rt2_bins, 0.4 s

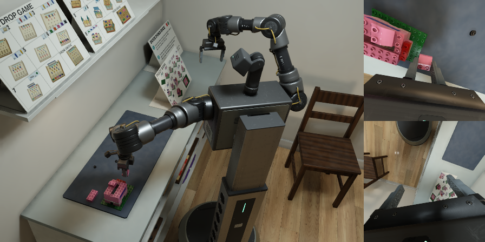R 453 61 1299, 0 0 -100, 0 100 0, 110. L 68 591 896, 0 0 -100, 93 -37 0, 31. Base. Camera -1102 649 2266, 73 -21 -66, -22 -97 6

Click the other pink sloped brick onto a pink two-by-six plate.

0 128 128 128 128 128 128 0 116 132 135 128 128 67 255 128 128 128
